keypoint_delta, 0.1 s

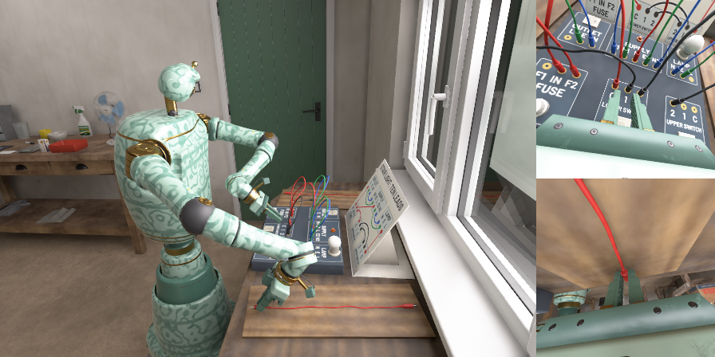R -66 692 744, -57 82 5, -7 1 -100, 10. L -1 622 1132, 73 68 -10, -9 -5 -99, 19. Base. Camera 717, -2 37 93, 100 7 0

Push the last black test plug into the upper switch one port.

R500500500500500490501500511 L501468523478528515451540524 B500500500
